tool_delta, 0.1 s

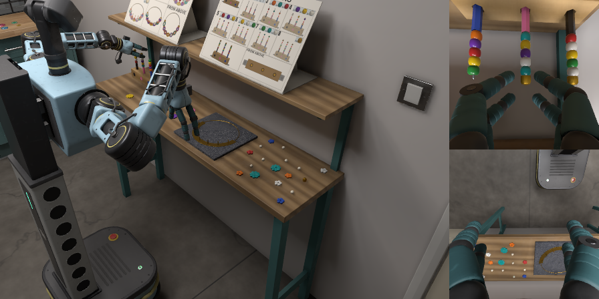R -139 635 1012, 0 100 0, -67 0 74, 112, tips 19 -66 131, 19 66 131, -19 66 131, -19 -66 131. L -421 737 1883, 62 49 61, -70 0 71, 25, tips 19 21 131, 19 -21 131, -19 -21 131, -19 20 131. Base. Camera 1706, 0 58 81, 100 -1 0

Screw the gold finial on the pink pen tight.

R500500500m500500500r500500500 L495503501465498481499i500500500m500500499r500500500 B500500500
